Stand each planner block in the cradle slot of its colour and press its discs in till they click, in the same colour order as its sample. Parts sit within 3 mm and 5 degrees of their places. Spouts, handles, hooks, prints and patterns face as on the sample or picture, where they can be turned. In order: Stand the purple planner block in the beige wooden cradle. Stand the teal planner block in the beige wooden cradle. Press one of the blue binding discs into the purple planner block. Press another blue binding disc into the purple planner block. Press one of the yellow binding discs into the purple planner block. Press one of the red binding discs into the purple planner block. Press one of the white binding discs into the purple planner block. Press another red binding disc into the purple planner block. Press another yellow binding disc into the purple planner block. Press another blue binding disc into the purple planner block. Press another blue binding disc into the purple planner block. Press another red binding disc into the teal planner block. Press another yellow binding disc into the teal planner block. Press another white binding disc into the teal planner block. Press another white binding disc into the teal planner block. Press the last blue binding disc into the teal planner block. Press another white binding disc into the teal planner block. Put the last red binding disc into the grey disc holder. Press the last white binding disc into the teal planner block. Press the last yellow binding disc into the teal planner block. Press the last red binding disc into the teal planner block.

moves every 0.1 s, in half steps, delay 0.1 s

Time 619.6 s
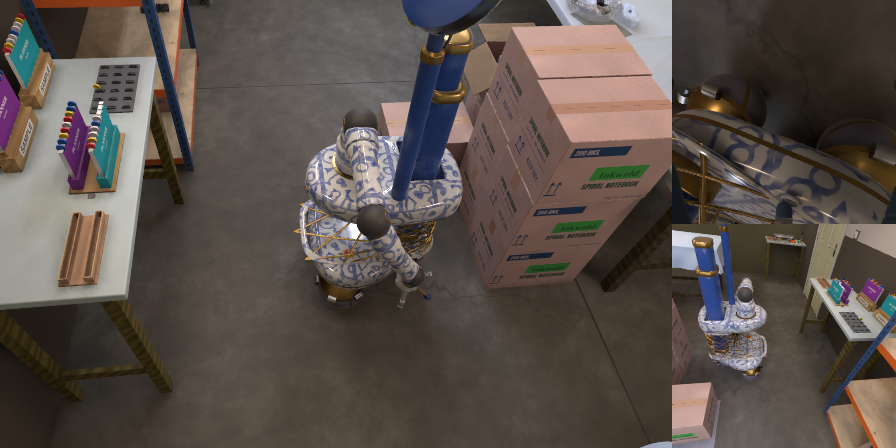C554 R591923493508590543405520476142t500403638i583548637m416548637e545796468

Rm501500500
hold
hold
R500498496
R502498492
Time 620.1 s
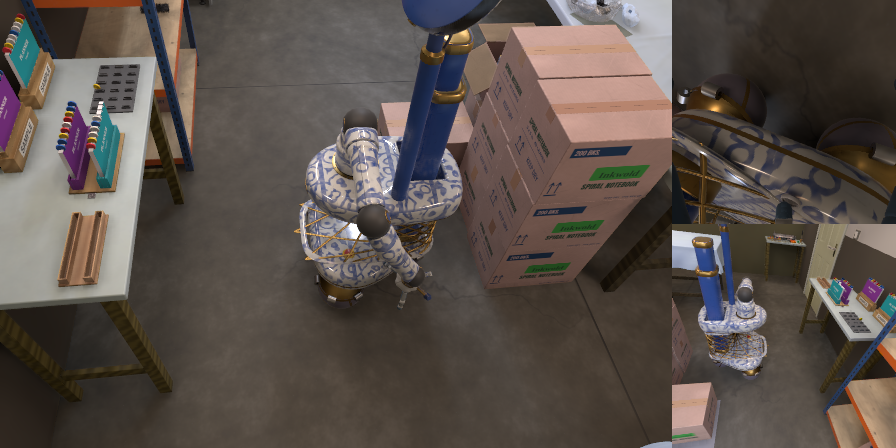C554 R591923493508590543405520476142t500403638i583548637m416548637e545796468

R502500489
R501500491m499500500
R501500491e493508500
R502500492
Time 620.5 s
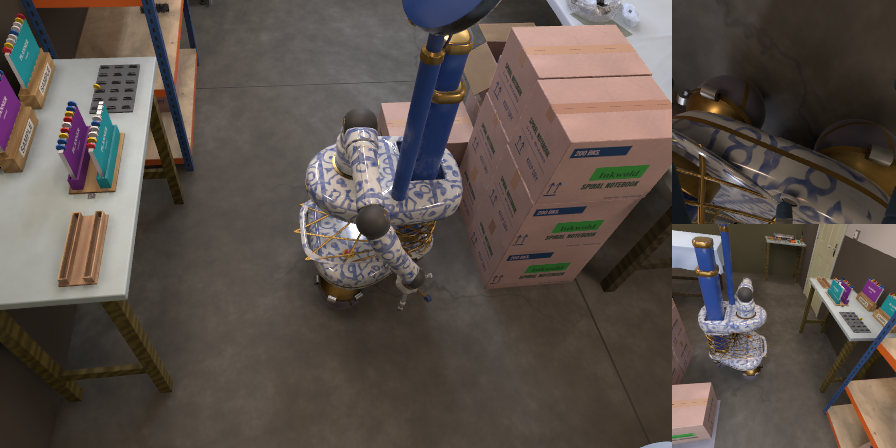C554 R591923491508590543405520476142t500403638i583548637m416548637e545796468

R502500492
R502500492m501500500
hold
R499500497
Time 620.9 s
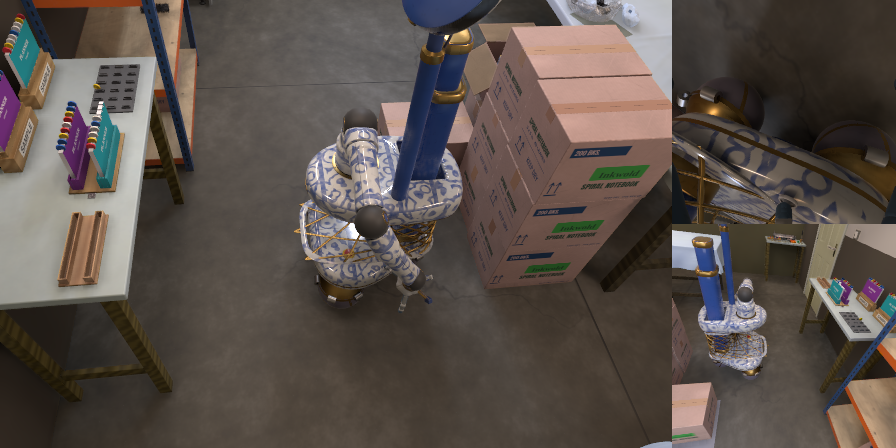C554 R591923490508590543405520475142t500403638i583548637m416548637e544797468

hold
hold
Rt500499499i501500499m499500499
Rt500493494i506504495m494503495
Ri507504495m493504495
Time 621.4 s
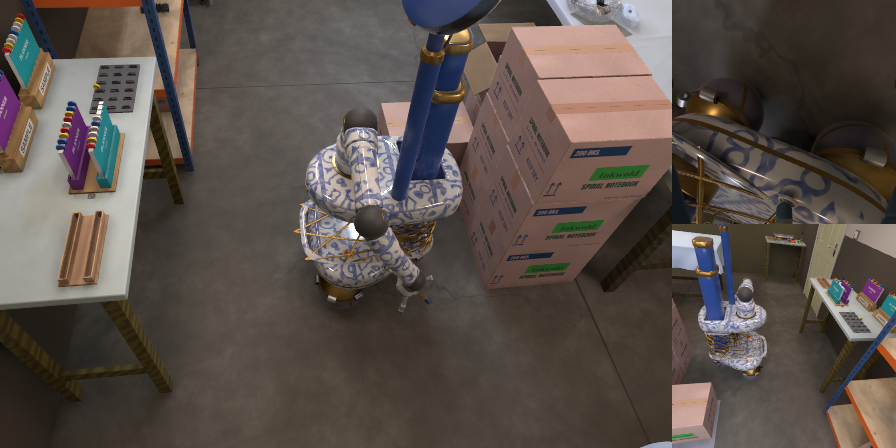C554 R591923489508590543405520476142t500403637i584548637m416548636e544797468

hold
Rm497502498
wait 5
R501488494
R502476488
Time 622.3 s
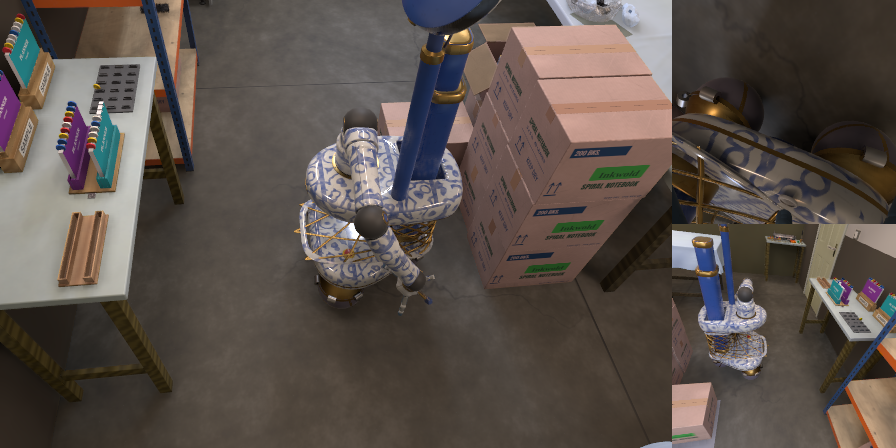C554 R591923489508590543405520475142t500396631i590552632m410552633e544797468

R501470482
R498470483e489484496
R499480490e469506498
Re448534502
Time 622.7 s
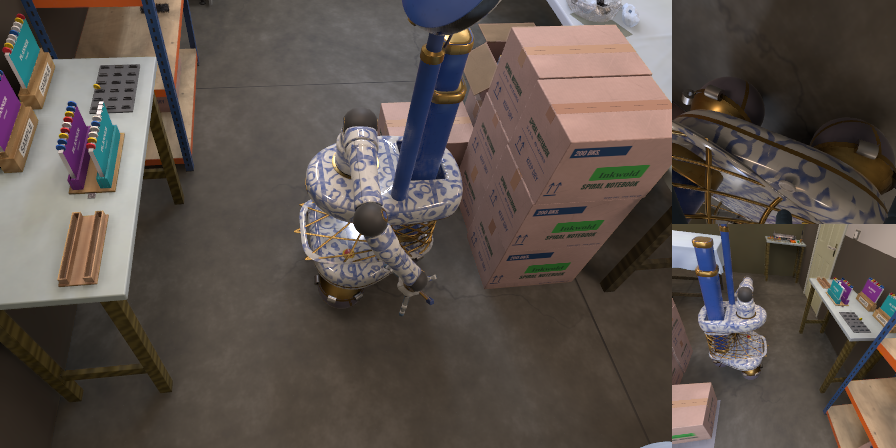C554 R591917486508590542405520475142t500396631i590552632m410552633e542793467

Re435554509
Re436560514
Re440564521
Rt500499499m499501499e446570526
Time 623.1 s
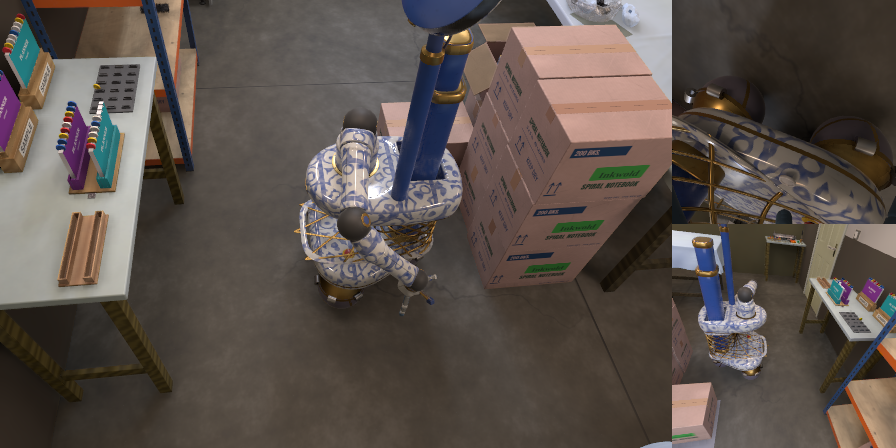C554 R591916486508590543405520475142t500396631i590552632m410552633e530802469

R499494495495496501500t500495496i505503496m494503496
R497484489486490501500
R495472485479484500500t500496497
R492464482475480499500
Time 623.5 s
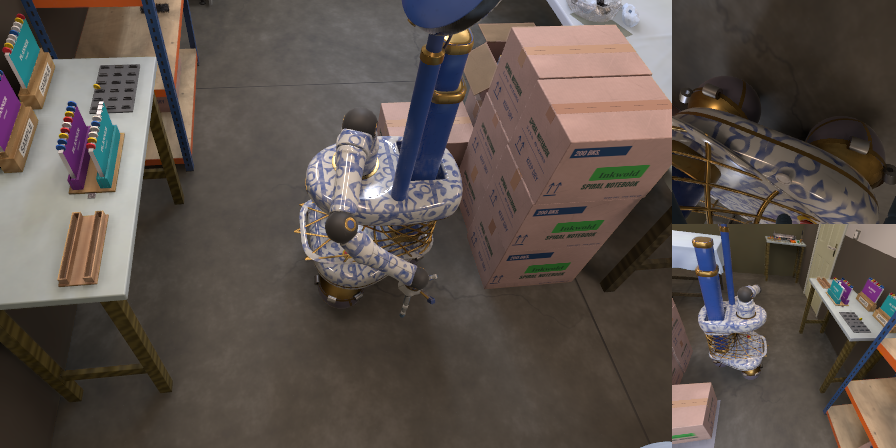C554 R591915485506592539406518472142t500393628i593554630m405554629e523808471

R489460480470476499500
R487460479469476501500
R487460479469476501500
R487462479469476501500e499448495
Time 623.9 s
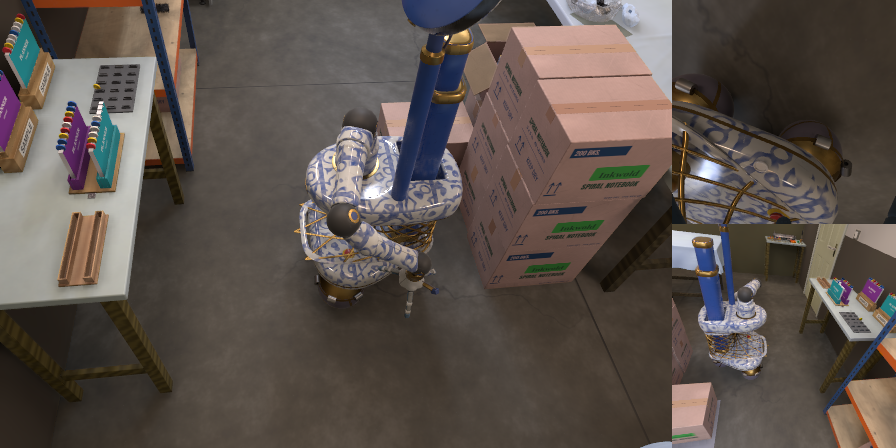C554 R589907480502598520412511454142t500391627i594554630m404555629e524795468

R489466480474480501500e497464498
R493474484481486501500e501470498
R496484491488492500500e505480499
R498494499496496500500e500494500
